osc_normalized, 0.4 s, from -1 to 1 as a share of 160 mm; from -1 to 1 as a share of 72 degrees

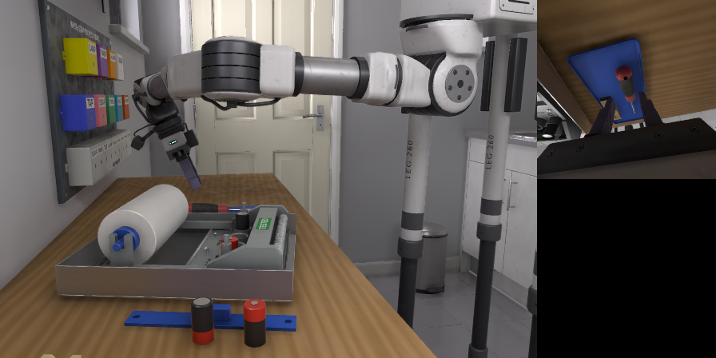R 554 -397 84, -36 13 -92, -34 -94 0, 41. Base. Camera 861 565 278, -45 -87 -19, -89 46 -1

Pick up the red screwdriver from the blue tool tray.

[-0.007, -0.006, -0.258, 0.000, 0.000, -0.003, 0.26, 0.000, 0.000, 0.000]
